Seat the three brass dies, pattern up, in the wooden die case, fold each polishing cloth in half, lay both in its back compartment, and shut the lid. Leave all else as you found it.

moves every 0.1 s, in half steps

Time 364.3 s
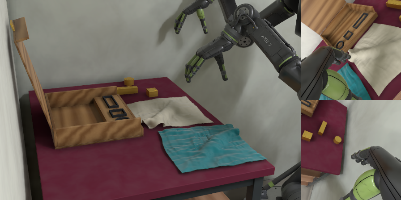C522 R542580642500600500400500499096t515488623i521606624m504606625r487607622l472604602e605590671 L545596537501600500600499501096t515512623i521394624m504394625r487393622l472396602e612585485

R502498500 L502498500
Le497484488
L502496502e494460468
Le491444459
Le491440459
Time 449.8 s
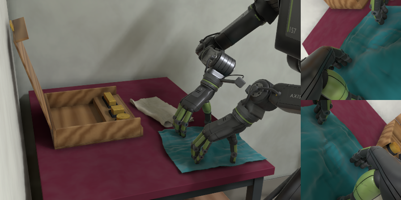C522 R535631515499600499415499448080t515499624i521594625m504593625r488595621l472595607e557592605 L545632473499600500599501488080t514501624i521406625m504405626r487406621l473406608e615566410

L502504500
Rt501503500i500497501m500499501r500497500l500498501 Lt501497500i500503500m500504500r500503500l500501500
R502508504t501510501i500492501m500497500r500492500l500494502 Lt501486501i500507501r500505500l500502501
R500506504t501523500i500487501m500493500 L500506498t502471499i500514500m500508499l500502501
R500506504500500500500t502537497i500481499m500489499l500496501 Lt503458495i500520499m500511499r500504500
R496506504t502540495i500482498m500488499r500497500l500498500 L496506496500500500500t503459494i500517499m500511499r500503500l500502500
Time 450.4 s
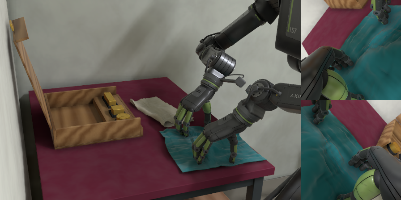C522 R535631515499600499415499448069t515503625i521586626m504590625r488588621l472590609e557592605 L545632473500600500599500488069t514496625i521415626m504410625r487410621l473409609e615566410

R492508503t503538493i500483498m500489499r500494500l500494500 Lt503461491i500516498m500512499r500509500l500508500
Rt500494499i500507500m500499501r500496500l500496500 Lt502480493i500512497m500513499r500513500l499511501
R494506500t499477502i500512501 L500504498t500499500i500505499m500507500r500510500l499506500
R498504504t499475503i500518502m500506502 L504502496t498520506i500494501m500498501r500501500l500501500
Rt499482502i500514501 L504502498t498533507i500484502m500493501r500495500l500496500
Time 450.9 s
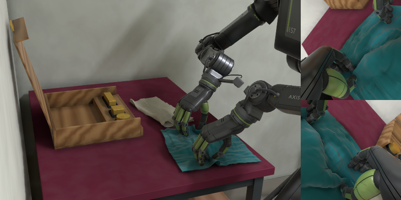C522 R534631515499600499415498448044t516522623i521580625m504580625r488583621l472584609e557591605 L544633473499600501599501488016t517460619i521434624m504425624r487423621l472419609e615566410

Rt499484501i500505500m500504501 Lt498529505i500483502
Rt499484501i500501500 Lt499519502i500484501m500493501
Rt499484500i500497500 Lt499516501i500489500
Rt498484500i500497500m499503500 Lt499516501i500494500m500499501
Rt498484500i500497500 Lt499517501i500501500m500501500
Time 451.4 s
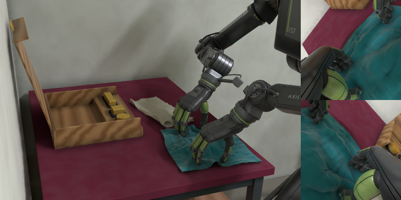C522 R533631515499600499415498448055t516513624i521584626m504583626r488583621l472584609e557591605 L543632472499600501599501488051t516481624i521413625m504417625r487418621l472415610e615566410

R502498502500500500500t498486499 L502498502500500500500t499517500i500504500
Rm500501500 Lt499516500
Rm500498500
Rt501507501m501498500 Lt500504500i500501500
Rt501511501m501497500 Lt500501500
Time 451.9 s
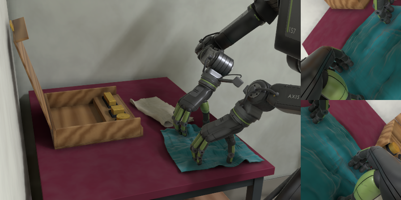C522 R533631515499600499415499448067t514501624i521582626m504584625r488583621l472585609e557591605 L543632472499600501599501488065t514498624i521417625m504418625r487418621l472415610e614566410

Lt500494501i500504500m500502500r500505500l500506500
Rt501507500 Lt501476499i500511499m500506499
Rt501506500 Lt503462495i500518498m500509499
R500502502 L502504498t503459492i500518497m500510498r500503500l500502500
R502508504t500504500 L502508496498500500500t503470491i500517496m500513498r500510500l501509500
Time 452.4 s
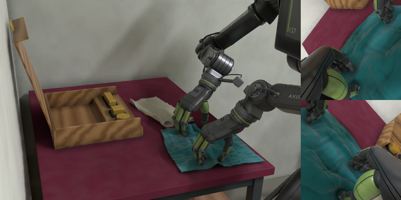C522 R534631515499600499415499448057t515510624i521582626m504581625r488583621l472585609e557591605 L543633472499600501599501488020t517465621i521434624m504426624r487423621l472421610e615566410

R502508504502500502500m500501500 L502506496t498517504i500490502m500498502r500501500l501500500
R500508504 L502504496t498523506i500488503m500498502r500502500l500501500
R498508504m499500500 Lt498523506i500487503m499496503
R496508504t500504500 L500506496t499511503i500494502m499500502r500504500l500504500
R494508504 Lt499503502i500498501m500499501r500507500l500507500
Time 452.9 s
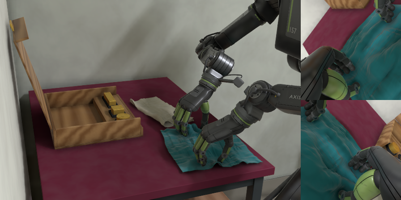C522 R534631515499600500415499448056t516511624i521582626m504582625r488583621l472585609e557591605 L543632472499600500599501488028t516472623i521430625m504429625r487428621l472425610e615566410

L500508496t500494499i500504499m500501499l500507500
R494508504 Lt501482495i500512497m500505498r500505500l500505500
R494508504t498505500 L500508494t502471489i499517495m500508497
R494508504 L496508494t503468487i499516496m500508498
R492508505t498506500 L496504496i500511497m500507499r500502500l500503500
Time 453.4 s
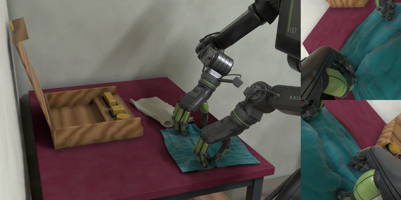C522 R533631515499600500415499448057t517510624i521582626m504581625r488583621l472585609e557591605 L543633471499600500599501488002t517455619i520441622m504436623r487435621l472432610e615566410

R492508507t497507500 Lt502483492i500511497m500506499r500503500l500504500
R492508507m500502500 L496504496t502482491i500512496m500505499r500504500l500504500
R492508507t496508499 Lt502481490i499513495m500504499r500504500l500504500
R490508507 L494504496t502480490i499514495m500503500r500504500
Rt495509499 Li499515495l500503500
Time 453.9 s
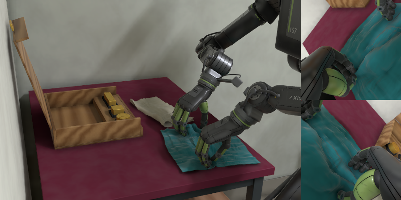C522 R533631515499600499415499448057t517510624i521581626m504582625r488583621l472585609e557591606 L543633471499600500599501488000t517454619i521441623m504443622r487439621l472438610e615566410

R490508507 L494504496t502480490m500502500r500502500
R490508507 L494504496t502479489i499516494m500503499r500502500l500502500
R490508507i500501500 L494506494t502478489i499516494r500502500
R488508507t495508500m500500501 L494506494i499517494l500502500
L494504494m501503499r500501500
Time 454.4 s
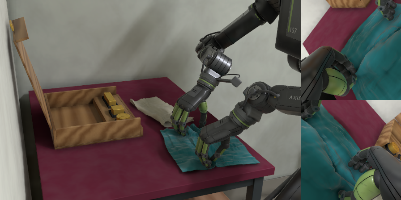C522 R532631516499600499415499448055t516512624i521581626m504582625r488583621l472585609e557591606 L542633470499600501599501488000t518454620i522441624m504445622r487443621l472441610e615565410

R490504507i500502500 L494502494t502477488r500501500
R490500507 L494498496i498518493r500502500l501501500
R492494505t496505499i500500499m500501500 L496492498t502476487m500503499l501501500
R498484502t498502499i500499500 L498482500i498519493m500504499l500502500
R502472502t501497500 L502470500i499520492r500501500
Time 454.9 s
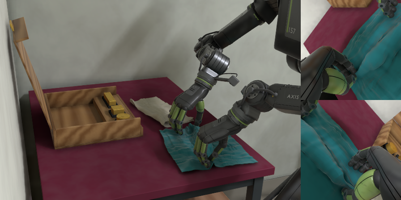C522 R530630516499600500415499448049t511519624i521582625m504583626r488583621l472585609e556590606 L541631470500600500599500488000t517453620i521440625m504445623r487445621l473443610e615564409

R504464502t503494501m500499500 L504462502
R504468502t504494501 L502466502t503477487i498521492m500505498r500501500
R502478502 L502476502t503483491r500501500l500501500
R500488502 L500486502r500501500
Lt500510506i501504500m500500503r500505500l501506500
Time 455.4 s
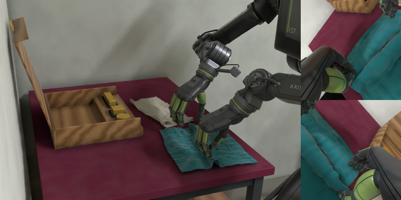C522 R531624516498600500415498448055t515512625i521582625m504582626r488583621l472585609e554589606 L541624469500600500599500488000t515446618i519442625m504446622r487446621l472445610e615562408

Li502505500r500503500l501503500
Lt500510505i502507499m500501502
Lt500507502m500499500l500499499
Lt500499499i499507497m500502499
Lt500499500i499504499m500501500
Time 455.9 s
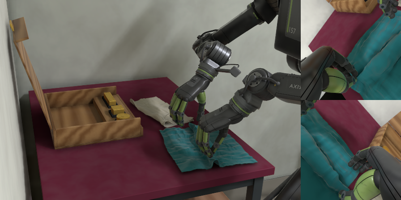C522 R531624516498600500415499448055t515512625i521582625m504582626r488583621l472585609e554588606 L541624470500600500599500488000t515455623i521446625m504447625r487449621l473447609e615562408

Lm500501500
Lt501499500
hold
Lt501498500
hold
hold
Lt501498499
Lm500501500
Lt501498499
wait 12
Lm500501499
hold
hold
hold
hold
hold
hold
hold
Li500503499
hold
hold
hold
hold
hold
hold
hold
hold
hold
hold
hold
Lt500499499
hold
hold
hold
Lt501498500
hold
hold
hold
hold
hold
hold
hold
hold
hold
hold
hold
Lt501497500
hold
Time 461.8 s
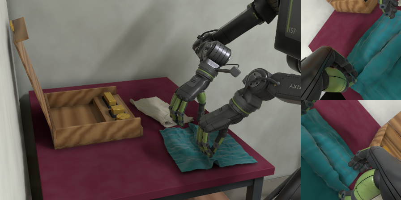C522 R531624516498600500415499448055t515512625i521582625m504582626r488583621l472585609e554589606 L541624470500600500599500488000t515455624i521446626m504448625r487449621l472447609e615562408

Lt501498499
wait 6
Lt501497500i499504499
hold
hold
Lt501498499i500503499
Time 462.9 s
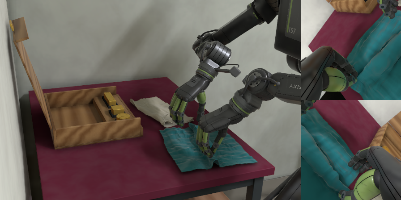C522 R531624516498600500415499448055t515512625i521582625m504582626r488583621l472585609e554589606 L541624470500600500599500488000t515455624i521446626m504448625r487449621l472447609e615562408

hold
hold
hold
Lm500501500
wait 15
Lt500498499
hold
hold
hold
hold
hold
hold
hold
hold
hold
hold
hold
hold
R502498500t500496500i500504500m500504500r500503500l501500501 L502496504t501499500i500502499m501500500r500498500l500499501
R504496498 L502496506t501508501i500493500m500492501r500491501l498491502
R504496498i500503500l501501500 L503496508500500502500t501520501i500485500m500486501r500483501l498482501
R506496498498500500500t500504500i500495500m500495500r500495500l500497500 L503496508t500526501i500482500m500482500r500481500l501481500
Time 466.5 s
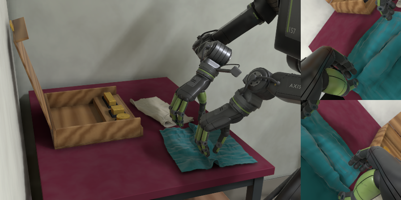C522 R531623516498600500415499448062t515509625i521585626m504585626r488585621l473585610e554589605 L542624470499600500599501488007t515463624i521440626m504441626r487441622l471439611e615562409

Ri500495500r500495500 L503496508i500483499m500488499r501488499l501486499
R504498498r500495500l499496500 Lm500488499r500490499l501491499
R504498498t500504500i500495500m500495500r500495500l500497500 Li500495500r500493500l501494499
R504498498t500504500l500497500
R504500500t500500499i500499500m500499500 L502500502
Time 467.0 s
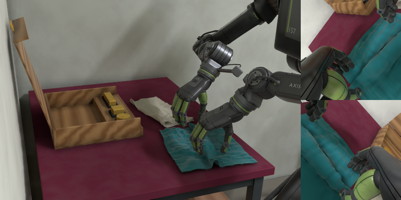C522 R532623515499600499415498448048t515515625i521578626m504577626r488578621l473580610e554589604 L542624471499600500599501488044t515483625i521423626m504424625r487424622l473422609e614562409

R504500500t500508499i500496499m500497499
R504500500t500500499i500499500m500499500 L500500502
Rt500507499i500496499m500497499
R502498500t500498500i500501500m500501500
Rt500499501
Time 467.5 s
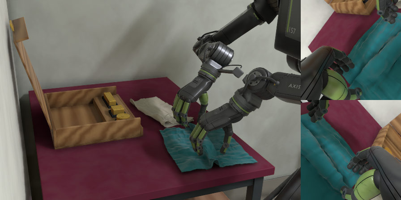C522 R533624514499600499415498448041t515519624i521575625m504575625r488577621l473579610e554589604 L542624471499600500599501488045t515483625i521423626m504423625r487423622l473421609e614562409

hold
hold
R502512502 L502512502
R502526502e504502504 L502526502
R502530502 L502532502
R500526502500500500500 L502528500
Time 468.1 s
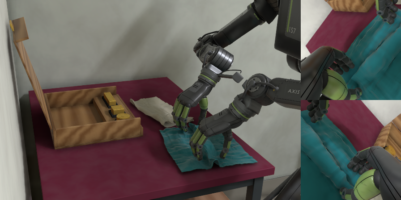C522 R533628514499600499415498448044t515518625i521576625m504576625r488577621l473579610e555590604 L542629471499600500599501488045t515483625i521423626m504423625r487423622l473421609e614565410

R500522502 L502522502
R502514502 L502514502
R502508502 L500508502
R502508502 L500508500
L502508500500500498500t501499500
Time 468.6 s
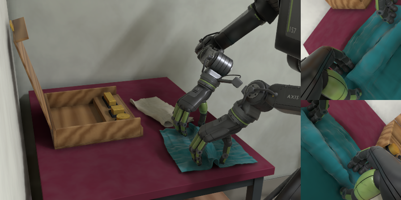C522 R533631514499600499415498448043t514518624i521576625m504576625r488577621l473579610e556591604 L542632471499600500599501488046t514484625i521423626m504423625r487423622l473421609e614566410

Rt501499500
hold
hold
Rr500496500l500496500 L502506500t501496500i500503500m500503501r500503500l500503500
R500506504t502513498i500494499m500497499r500494500l500494500 L500506498500502500500t502487498i500507499m500503500r500506500l500506500
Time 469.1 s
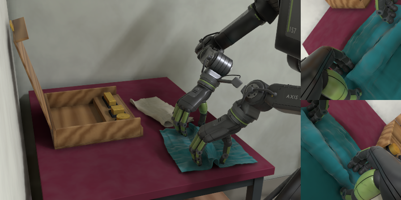C522 R532631514499600499415499448044t514518624i521576625m504576625r488575622l473577610e556591604 L542632471500600500599500488044t514484624i521424626m504425625r488425622l473423609e614566410

R498506504500498500500t503526494i500487498m500493498r500495500 Lt503473494i499514497m500506499e498494498
Rt504537488i499482496m500490497 Lt504461487i499520495m500510497r500504500l500504500
Rt504535488i499485496m500491498r500498500l500498500 L502504498500502500500t503469488i499517495m500511497r500504500l500504500
R500502502500498502500t502519492i499487497m500491499r500495500l500495500 Lt502483493i500512497m500512498r500506500l500506500
R502500504t501509497i500490498m500492500r500493500l500493500 L504500498t501489496i500511497m500509499r500507500l500507500
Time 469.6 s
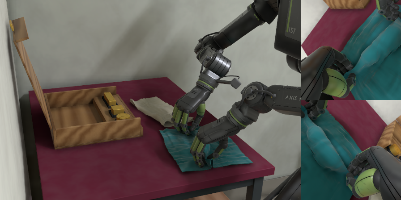C522 R532632514499600499416499446000t517548616i520561622m504565622r488569621l472571610e556591605 L541633471500600500599500486000t517452617i521439623m504435623r488432622l473430609e614565410

Rt501510496i500489497m500493499r500494500l500494500 L502500498t501489495i500513496m500506499r500506500l500506500
R500500504t501512495i500486496m500494499r500494500l500494499 L502500498498502500500t501487494i499515495m500505499r500505500l500505500
R498502504500498498500t501513494i500485495m500495499r500495500l500495499 L500502498t501486494i499516495m500505499r500504500l500504500
Rt501514494i499484495m500495499r500496500 L500502496i499517495r500504500l500504500
Rt501515493m500495499r500497500l500497500 Lt501485493m500505499
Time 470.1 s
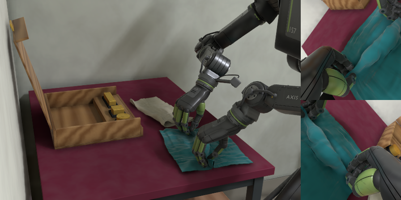C522 R532632515499600498416498445000t518548618i521562624m504559623r488560622l472562609e556590606 L541632471499600500599501485000t518452618i521439624m504442623r488441622l472439609e614565410

R498502504502498500500i499483495m501495499r500497500 L500504496500502498500t501484492i499519494m501505499r500503500l500503500
Rt501516492i500482494m501494498l500497500 L500504496t501483491i499519493r500503500l500503500
R496504504t501517492r500498500 Lt502482491i500520493m501505498
Rt501518491i499481493m500494498r500498500l500498500 Lm500505498r500502500l500502500
R498504504502498500500m500493498r500498500l500498500 L502504496500502500500t502481490i500520492
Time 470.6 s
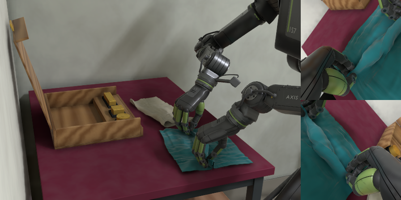C522 R531631515499600499417498444000t517549619i523560625m504557624r488556622l472558609e556590606 L540632470499600500599501484000t519452619i523439625m505443623r488444622l472442609e614564410

Rt502519490i497481493r500498500 Lt501481490i498521492m500506498r500502500l500502500
R500504506m500493497r500498500l500498500 Lt501481490
Rt503520490i497481493m500493497r500498500 L504504498498502498500
R497502508i499480492m501492497r500498500l501498500 L502502498t501480489i497522491m500506497r500501500l500501500
R497498508502500500500t504520489 L502496500r500501500
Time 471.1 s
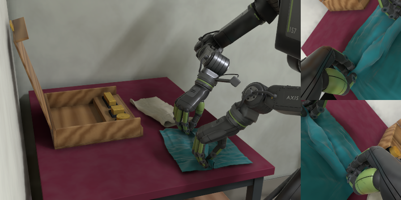C522 R531631515499600499418498443000t516549620i521560626m504557625r488554622l472556609e556590606 L540632470499600500598501482000t518452619i522439626m504445623r488446622l472444609e614564409

R496490506t504521488i499479491m501491496r500498500l500498500 L504490500i497523491l500501500
R500480504 L504480498t501480489m500506498
R502470502500500500500 L502470500r500501500
R502466504i501478491 L502466500t502479489m501506498l500501500
R502472504 L502470500t502478488i499524490m501507497r500501500
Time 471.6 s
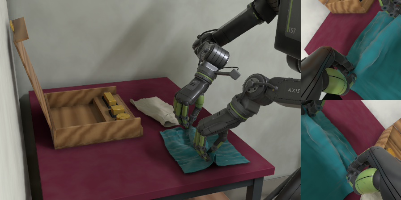C522 R531626515499600499418499443000t516550619i519560626m504556625r488552622l472554609e554588606 L540627470500600500598500482000t517452620i520439626m504445624r488447622l472445609e614561409

R500480502 L502478502r500501500
Rm500491496 L500488502
Rl500499500 Lr500501500l500501500
R502498502 Li494522491
Rt502521488r500499500
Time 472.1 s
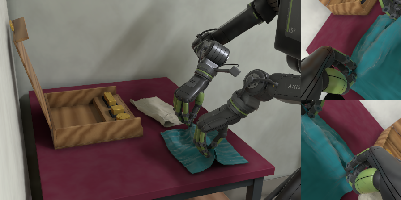C522 R531624515499600500418499443000t518550619i524558626m504555624r488552622l472553609e554587606 L540624470500600500598500482000t519451620i528442626m504445624r488449622l472447609e614560408

hold
Lt501478488m500508497
Lr500501500
Ri495479491 L502498500l501501500
Lm501508496
Rm501491496 Lt501478487r500501500
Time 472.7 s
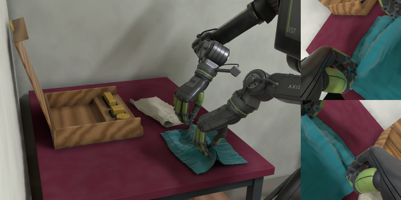C522 R531624515499600500418499443000t515551619i518560626m503555625r488551622l472553609e554587606 L540624470500600500598500482000t519450620i530443626m504446624r488450622l473448609e614560408

R500498504 Li489520491l500501500
Ri503476490l501499500
Rt501515491r500499500 Li489519492
hold
Rt501514492i492480491r500499500l500499500
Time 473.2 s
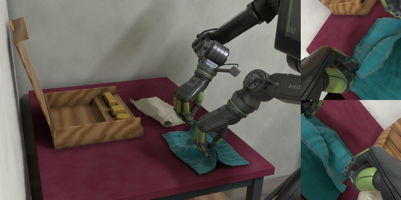C522 R531624516499600500418499443000t516561614i524545621m504547621r488550622l473552609e554587606 L540624469500600500598500482000t519450620i531445626m505446624r488450622l472448609e615560408

Rt502509495i495494498r500499500
hold
Ri498491495r500501500l500501500
Ri499489494m501497499
Rt505507496i499489495m501497499
Rt504502499i501494496m500499499r500502500l500502501
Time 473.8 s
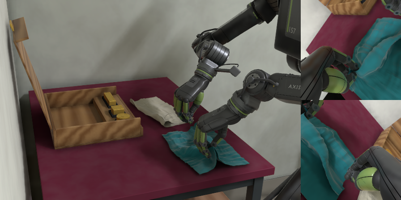C522 R531624516499600500418499443000t512563614i519547622m503549622r488551622l472553609e554587606 L540624469500600500598500482000t519450620i531445626m505446624r488450622l472449609e615560408

Rt503486507i502506500m499509502r499510501l498510502
R502496500t501466512i503522502m498524503r499520501l498522502
R502494500t499450513i503532503m499533503r498528500l501527500
R500492502t496451512i502534503m500525502r501519500l501522499
R502492502t501466503i500523501m502516500r501511499l502512498
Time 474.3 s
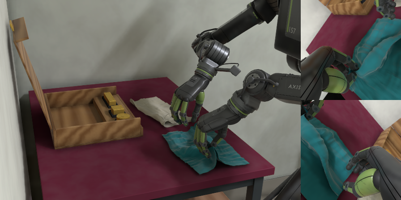C522 R531623515499600500418499443039t512523627i524575624m502578625r486577622l472580611e553587606 L540624469500600500598500482000t519450620i531445626m505446624r488450622l472449609e615560408

R504494500i499509500r501507499l501506499
R506496498498502500500t503494499i499503501m501504500
R508498499t502498499i499500501
R510500499500502502500
R512500497t501500499
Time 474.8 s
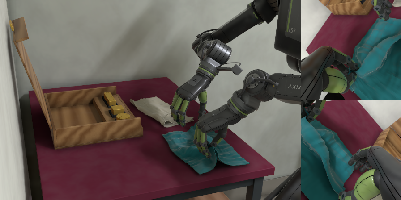C522 R532622515498600499417498444060t514509625i522584625m503584625r487584621l473586610e554588605 L540624469500600500598500482000t519450620i531445626m505446624r488450622l472449609e615560408

R512498497500504500500
R512498497t501501499i499499500m501499500
R512500497500502500500
R510500497500502500500
R510498497500504500500
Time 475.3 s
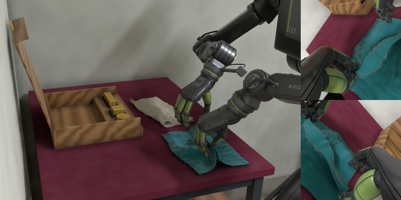C522 R535623513498600499416498446058t515511624i521583625m504583625r487584621l473586610e554589603 L540624469500600500598500482000t519450620i531445626m505446624r488450622l472449609e615560408

R510500497
R510508499
R508516499e502502502
R504526502e504504504
R500530502e508508503
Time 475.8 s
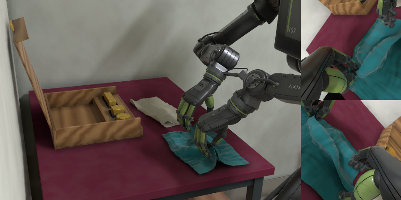C522 R537625513498600499415498447058t515511624i521583625m504583625r487584621l473586610e555591602 L540624469500600500598500482000t519450620i531445626m505446624r488450622l472449609e615560408

R502526502e508508503
R502516502t500502500i500499500r500497500l500496500 L502496502
R498508502t501510500i500495500m500498500
R496500500t500506500i500494500m500495500r500495500
Rr500496500l500497500
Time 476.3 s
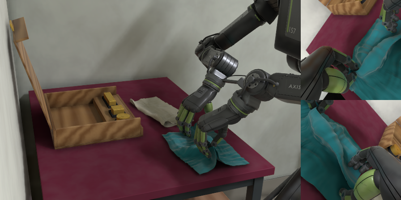C522 R536631513499600500415499447049t516517624i521579625m504581625r487581621l473582610e556592603 L541624469500600500598500482000t519450620i531445626m505446624r488450622l472449609e615560408

R498498498t499503500i500495500m500495500r500495500l500497500
R496498500m500495500r500495500l500497500
R496498500t500503500i500496500m500495500r500495500l500497500
R498498500t500503500i500496500m500495500r500495500l500497500
R498498500t500503500i500496500m500496500r500495500l500492500
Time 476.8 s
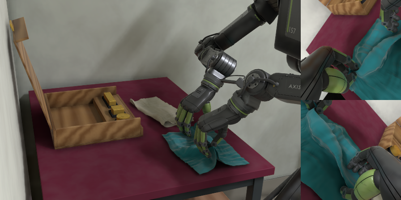C522 R535631512499600499415498447038t515520624i521573625m504574625r487573621l473578610e556592602 L541624469500600500598500482000t519450620i531445626m505446624r488450622l472449609e615560408

R496498500t500503500i500496500m500496500r500495500l500497500 Li489519492
R496498500t500503500i500496500m500496500r500495500l500492500
R498498500t500504500i500496500m500496500r500495500l500496500 Lm500509496
R498498500t500509500i500496500m500496500r500495500
R496498500t500504500i500496500m500496500r500495500l500495500 Lr500501500
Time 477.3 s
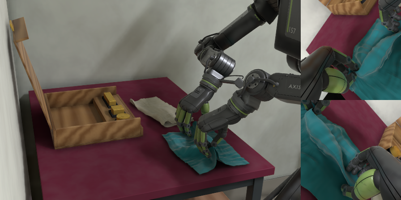C522 R534631512499600499415498447026t515526624i521567625m504567625r487566621l472569610e556591602 L541624469500600500598500482000t519450620i530445626m504446625r488450622l472449609e615560408

R496498500t500509500i500496500m500496500r500495500l500494500 Lt501477487l500501500
R498498500t500504500i500496500m500496500r500495500
R498498500i500496500m500496500r500495500l500494499
R498498500t500504500i500496500m500496500r500495500l500494500
R496498500i500496500m500496500r500495500l500494500 Li489519491
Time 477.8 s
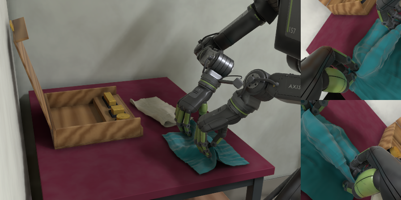C522 R533631511499600499415498447013t515533624i521561625m504561625r487558622l472560609e556591602 L541624469500600500598500482000t518450620i530445626m504446625r488451622l472449609e615560408

R496498500t500504500i500496500m500495500r500495500l500495500
R496498500t500504500i500496500m500495500r500495500l500494500
R498498500t500504500i500496500m500495500r500495500l500494500 Li491520491
R498498500t500504500i500496500m500495500r500495500l501494500
R498498500t500505500i500495500m500495500r500495500 Li493522490
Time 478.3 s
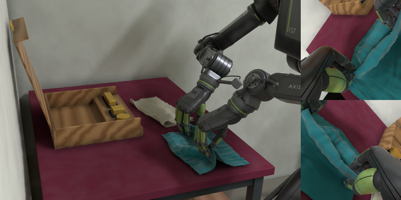C522 R531631511499600499415498447000t515539624i521555625m504554625r487550622l472552610e555591601 L541624469500600500598500482000t514449620i521441627m502445626r488451622l472449609e615560408

R496496500t500505500i500495500m500495500 Li498525489
R498492500t500507500i500494500m500495500l500499500
R500488502t500505499i500493498m500494499 Lm502511494
R502482502t501513495i499492497m500496497
R502478502t502530488i498484493m501490495
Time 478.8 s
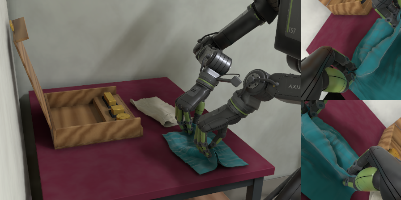C522 R531629511499600499415498447000t515537626i521550626m504550626r487547622l472549610e554590601 L541624469500600500598500482000t517449620i525441627m504444626r488451622l472449609e615560408

R502476502t504544480i497479490m501487493
R502476502t505545478i498478489
R502480502t505544478
R500486502
Ri497475488m501487493
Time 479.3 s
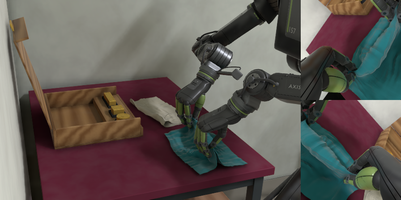C522 R531624511498600499415498447000t516541626i521553626m504550626r487547622l472549610e553589600 L541624469500600500598500482000t517449620i525441627m504444626r488451622l472449609e615560408

hold
hold
hold
hold
R504484504500500496500 L504484504502498496500
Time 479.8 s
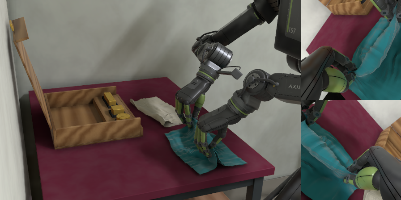C522 R531624511498600499415498447000t516542626i522553627m502548626r487547622l472549610e553589600 L541624469500600500598500482000t517449620i525441627m504444626r488451622l472449609e615560408

R508466505501500492500 L508466503501496492500
R513440507503498486500e475472492 L514440505503494488500
R521422508504494480500e467462488 L525420510505492482500
R529412514506492475500 L535412513504492476500
R537414517506492473500 L546416519506492473500e486452497
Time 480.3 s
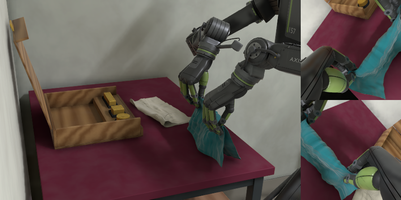C522 R536607513514599503418513445000t516542626i522554627m502548626r487547622l472549610e547582598 L546608471514599504598487488000t517449620i525441627m504444626r488451622l472449609e613552407

R544428519508490473500 L556430524506490473500
R550446520508490475500e479466492 L564448525506490475500
R554470522506492477500e481460508 L566470525506492477500
R554486522506492479500e483460517 L564486525506492477500
R541496517505494484500e489472513 L550496520505494484500
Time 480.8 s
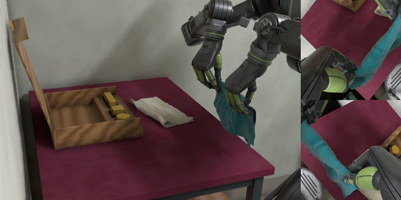C522 R550595518534593511428533440000t516543626i522554627m502548626r487547622l472549610e542572598 L563596477535593512594466494000t517449620i525441627m504444626r488451622l472449609e613545406

R527498512503496490500e493482509 L533498514503496490500
R515500507502498494500 L517498507
hold
L500498502
hold
